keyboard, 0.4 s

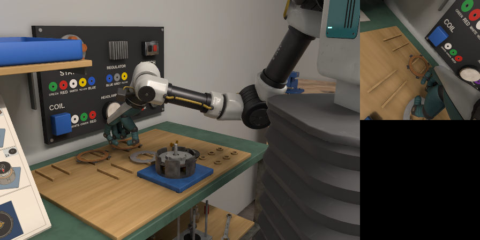R -164 343 911, 14 99 -5, -90 14 42, 19, tips 17 23 107, 17 71 108, 6 43 74, -10 40 66, -21 38 59. Base. Camera 405, 0 27 96, 100 -1 0

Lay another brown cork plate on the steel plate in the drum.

> a39 f9 w24 i3 e15 j3
